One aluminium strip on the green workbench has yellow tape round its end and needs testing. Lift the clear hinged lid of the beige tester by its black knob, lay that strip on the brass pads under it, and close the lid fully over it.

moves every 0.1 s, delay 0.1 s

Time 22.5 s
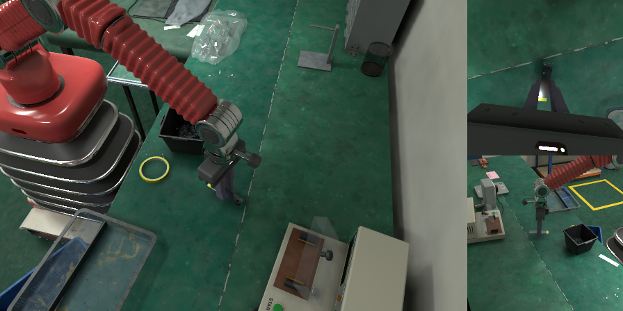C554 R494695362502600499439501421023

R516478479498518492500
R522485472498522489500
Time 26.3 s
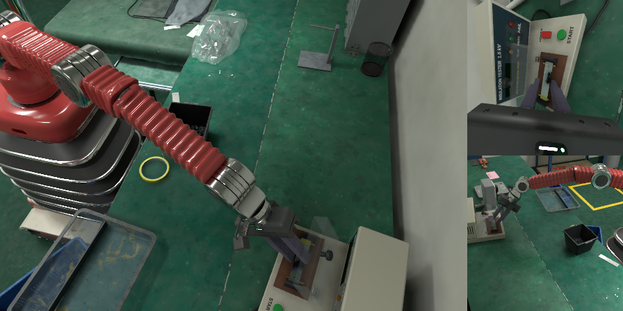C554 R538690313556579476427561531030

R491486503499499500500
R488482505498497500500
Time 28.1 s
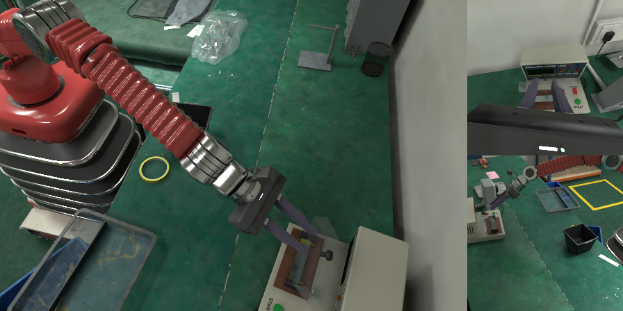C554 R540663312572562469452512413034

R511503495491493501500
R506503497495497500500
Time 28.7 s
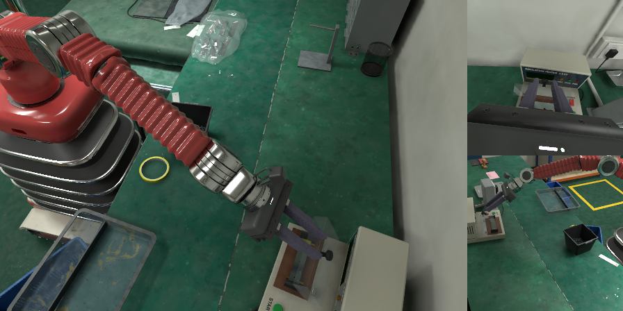C554 R545664310574559468460500408034

R503502498
R508506496499499499500
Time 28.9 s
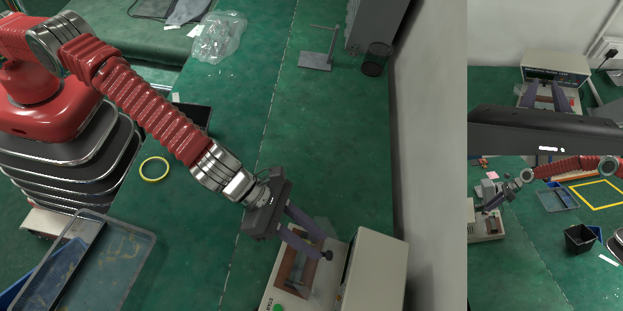C554 R545664310574559468460500408034

R513510494
R515510493
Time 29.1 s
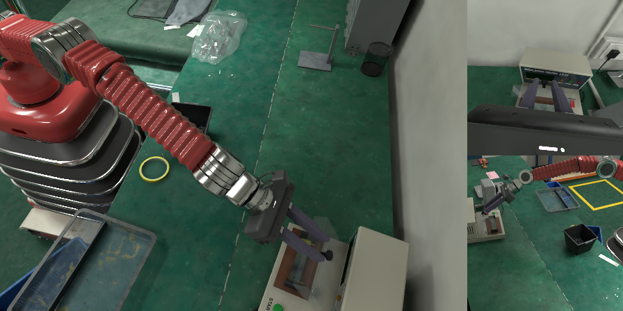C554 R547666309575559468461500408034

R514509495
R509506496
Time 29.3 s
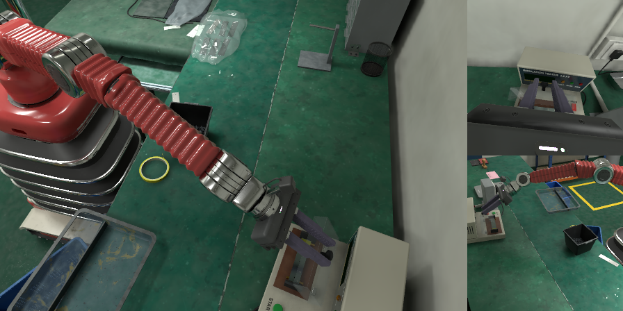C554 R550669308575559468461500408034

R504502498
R501500499
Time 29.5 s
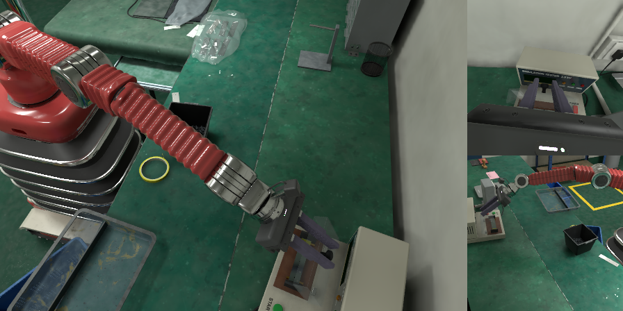C554 R552670307575559468461500408034

hold
R500499500500500500485
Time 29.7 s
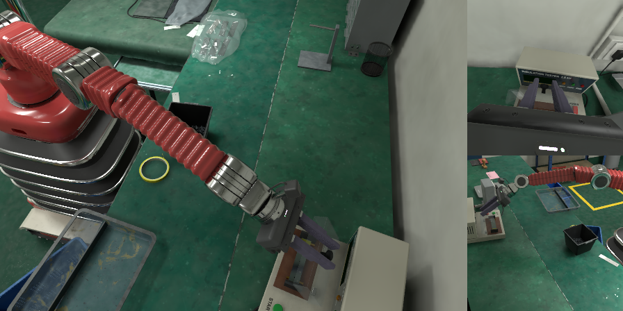C554 R552670307575558468461500408034

hold
hold
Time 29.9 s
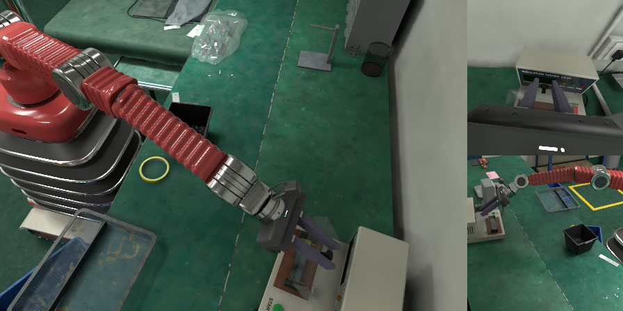C554 R552670307575558468461500408034

hold
hold
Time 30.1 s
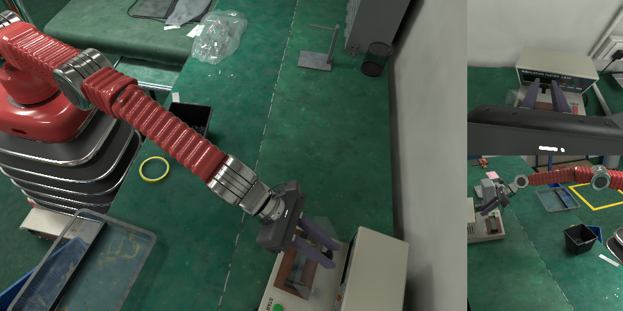C554 R552670307575558468461500408025

hold
hold
R497498500500500501497
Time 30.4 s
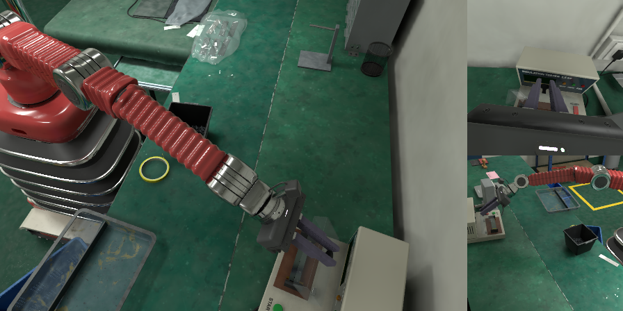C554 R552670307575558468461500408022

R494498501
R491499502501500502500
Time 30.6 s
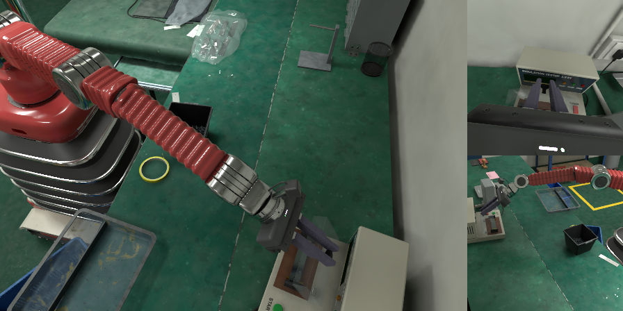C554 R552670308574559469461500408022

R488500504502500504500
R485501505502500505500
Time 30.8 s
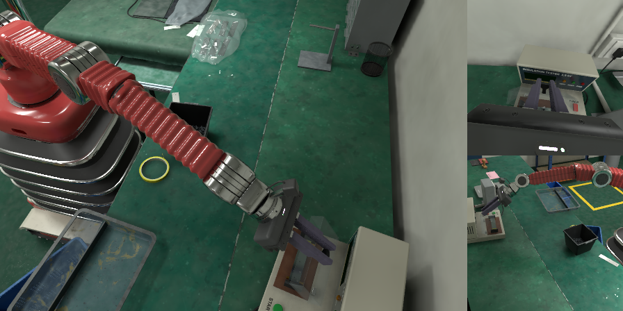C554 R550671308573561469461500408022

R482503506502500506500
R481505507502500506500
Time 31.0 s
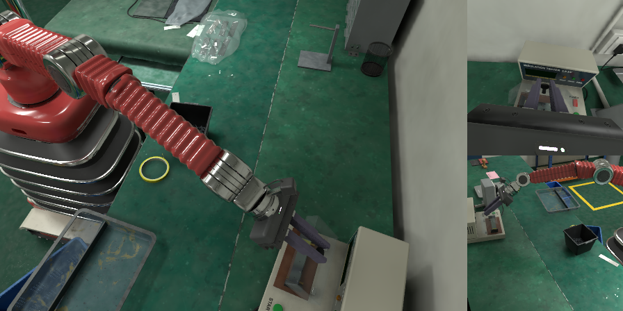C554 R547671310571564470462500408022

R480508507503500507500
R481510506503501507500
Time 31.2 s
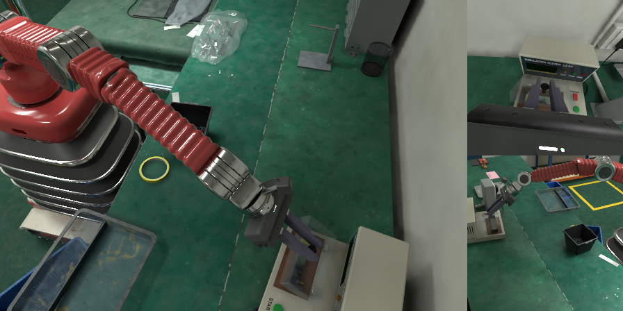C554 R543673311568567472462500408022

R483511506503501507500
R485511504502500507500
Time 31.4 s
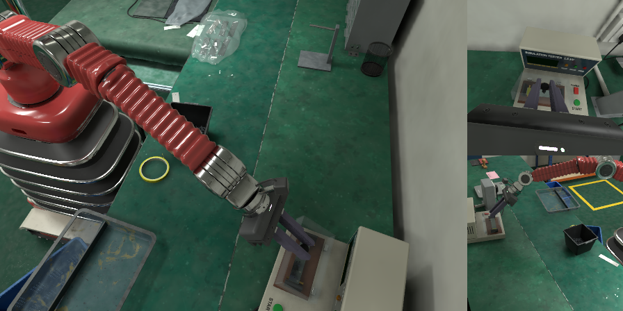C554 R540676313565571473461500408022

R488511503502500506500
R491508502501500504500
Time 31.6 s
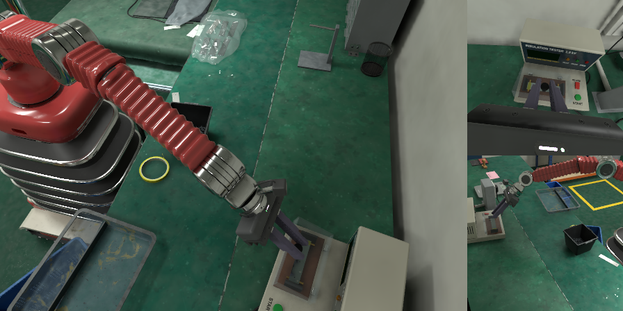C554 R537678314561575474461500408022

R493506501501500503500
R495504500501500503500
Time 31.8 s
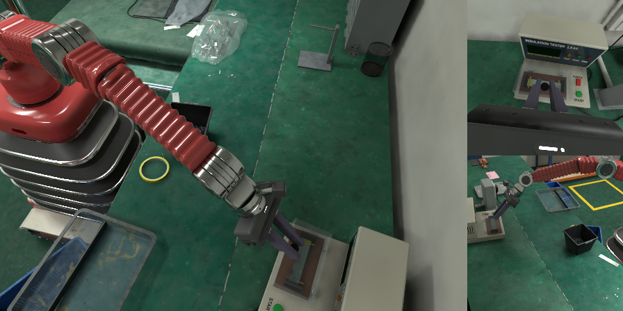C554 R536680314560576475461500408022

R496503500
R497502499
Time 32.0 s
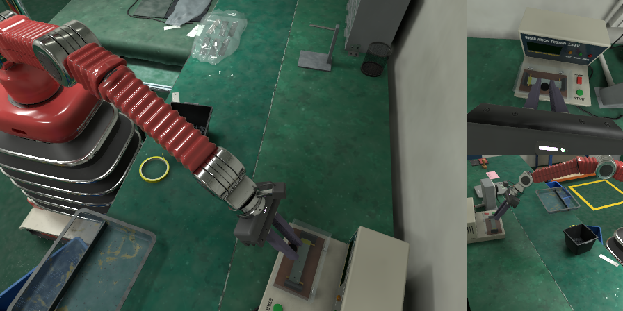C554 R535681315558578476461501408022

R497501499500500501500
R498501499
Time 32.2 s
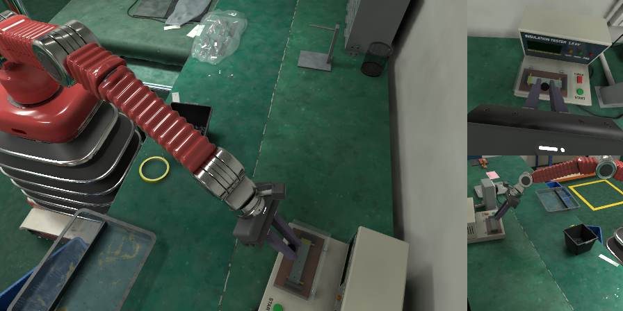C554 R534682315558578476461501408022

R497501499499500500500
R497501499499500499500
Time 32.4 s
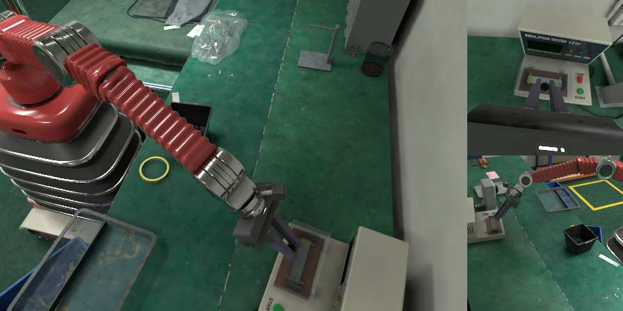C554 R534683315558578476462501408022

R498500499498500498510
R497501499
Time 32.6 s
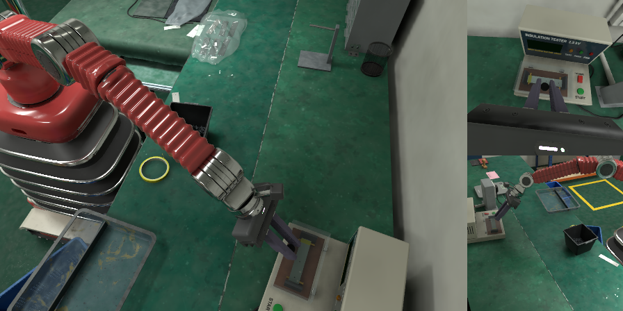C554 R534683315559577476462500408022

hold
hold
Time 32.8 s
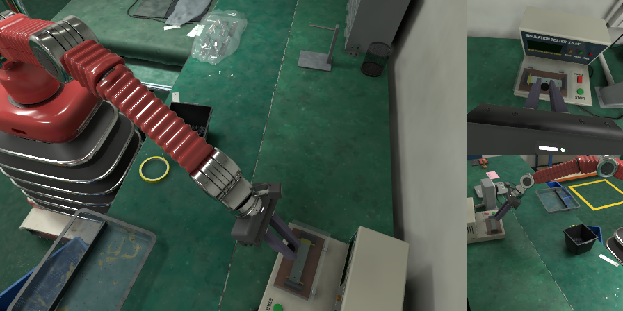C554 R534683315560576475462500408022

hold
hold
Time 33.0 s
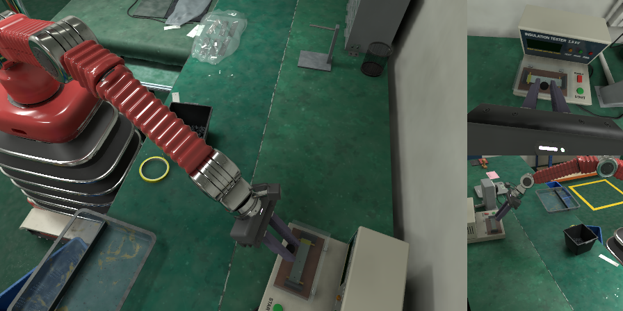C554 R533683315560576475462500408031

hold
hold
R498495501500501500538
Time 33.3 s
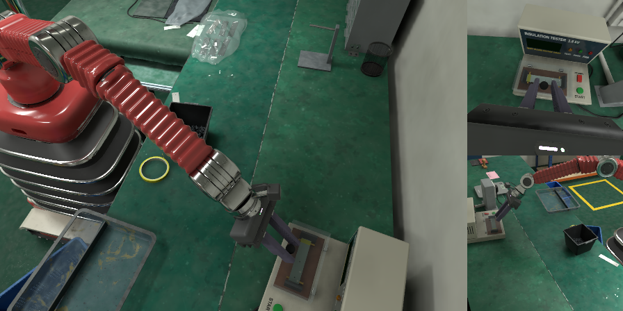C554 R533683315559576475462500408032

R495490503501501501500
R491482505
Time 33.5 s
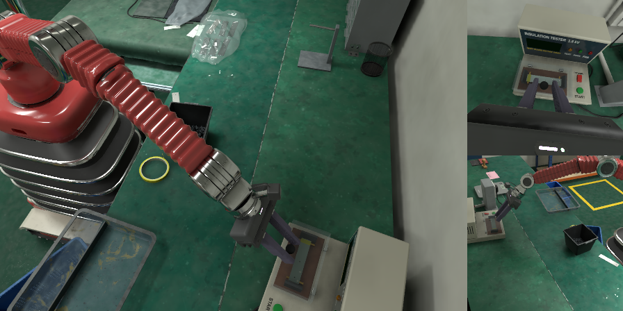C554 R533683315559576475461500408041

R486476507501500502500
R481466511501500502500
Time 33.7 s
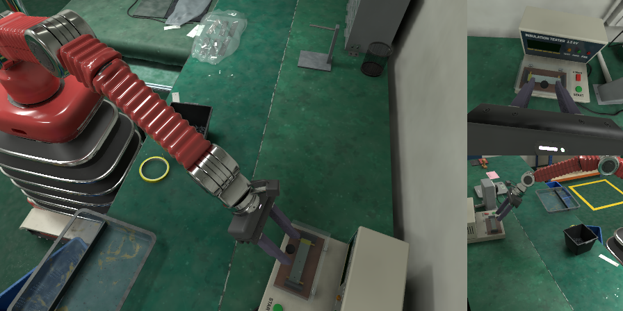C554 R532680316559577475461500408059

R478462514501500502500
R478462515
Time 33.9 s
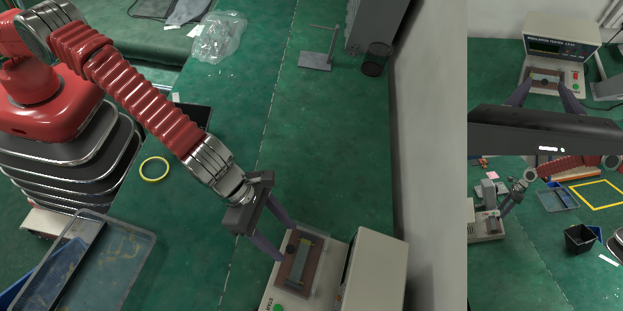C554 R528673318557578475461500408070

R480467514
R485475510
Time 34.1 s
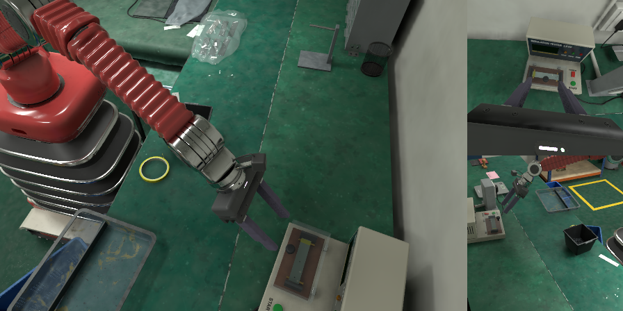C554 R523665321557578475461500408070

R491484506
R496493503
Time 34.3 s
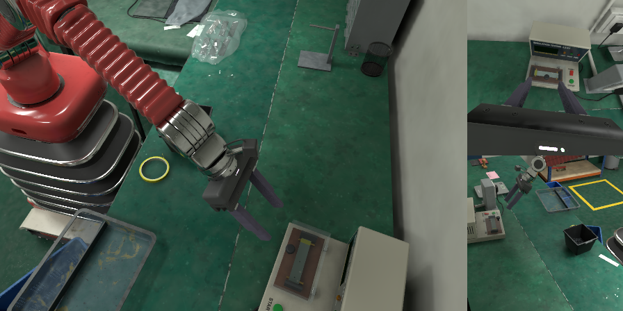C554 R520659323557578475461500408070

hold
hold
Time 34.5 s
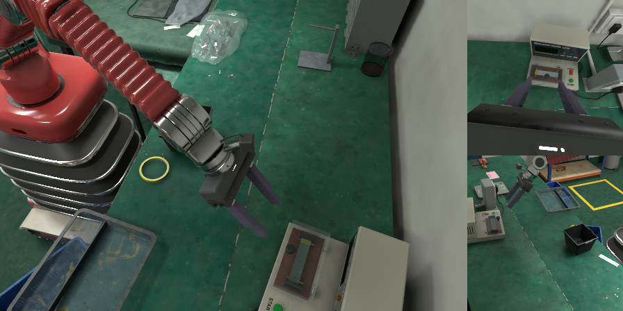C554 R519658324557579476461500408070

hold
hold
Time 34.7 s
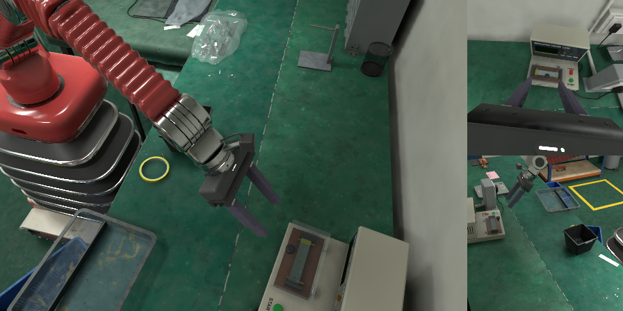C554 R519658324557579476461500408070

hold
hold
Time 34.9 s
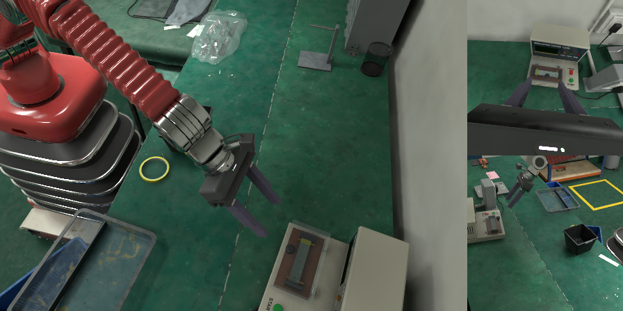C554 R519658324557579476461500408070

hold
hold
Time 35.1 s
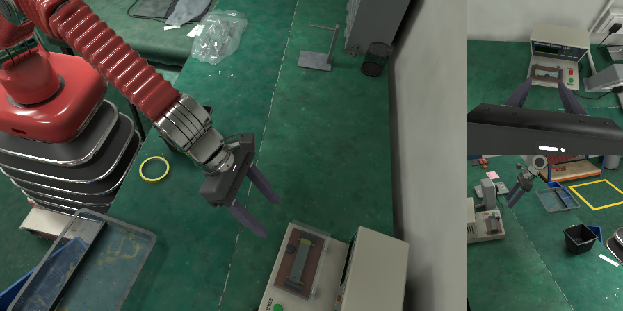C554 R519658324557579476461500408070

hold
hold
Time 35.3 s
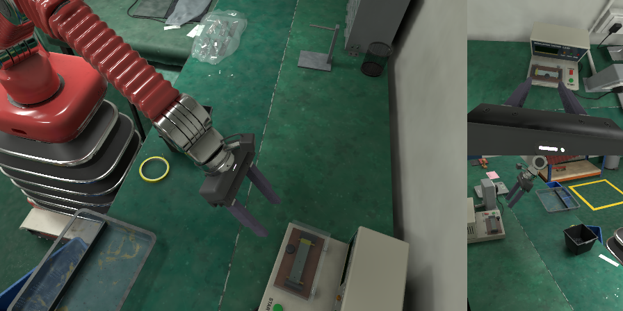C554 R519658324557579476461500408070

done
